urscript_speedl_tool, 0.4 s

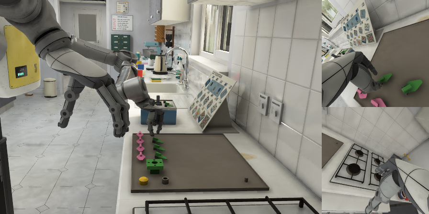R -126 177 528, 0 100 0, 97 0 -25, 104, tips 9 -10 133, 25 112 135, 6 113 135, -11 113 131. L -11 419 1171, 0 100 0, -64 0 -77, 11, tips 15 -31 134, 17 -70 135, 7 -47 80, -11 -44 71. Base. Camera 479, 1 25 97, 100 -3 0

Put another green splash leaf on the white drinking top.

speedl(in_tool([-0.001, 0.000, 0.000, 0.00, 0.00, 0.00]), a=5) # right
rq_move(0) # right
set_thumb([0.000, 0.000, 0.000]) # right
set_index([0.000, 0.000, 0.000]) # right
set_middle([0.000, 0.000, 0.000]) # right
set_ring([0.000, 0.000, 0.000]) # right
speedl(in_tool([0.003, 0.000, 0.025, 0.00, 0.00, 0.00]), a=5) # left
rq_move(241) # left
set_thumb([0.003, -0.010, 0.000]) # left
set_index([0.000, 0.007, 0.000]) # left
set_middle([0.000, 0.000, 0.000]) # left
set_ring([0.000, 0.000, 0.000]) # left
set_base([0.000, 0.000, 0.000])
